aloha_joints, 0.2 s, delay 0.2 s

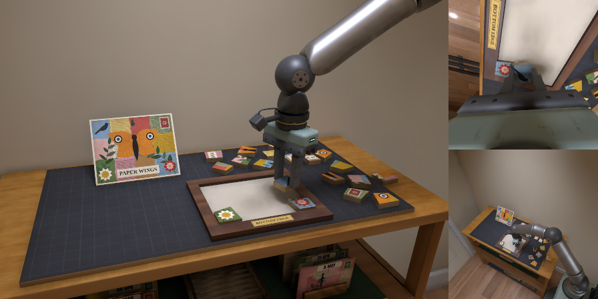R joints 12 36 2 91 -2 54 -31, 593 -105 70, 0 0 -100, 37 -93 0, 34. Torso joints 471. Base. Camera 942 545 449, -28 -87 -40, -95 30 1
[0.218, 0.623, 0.041, 1.588, -0.026, 0.936, -0.546, 0.31, 0.471, 0.000, 0.000, 0.000]

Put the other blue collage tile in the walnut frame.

[0.228, 0.876, -0.016, 1.118, 0.014, 1.150, -0.391, 0.29, 0.471, 0.000, 0.000, 0.000]
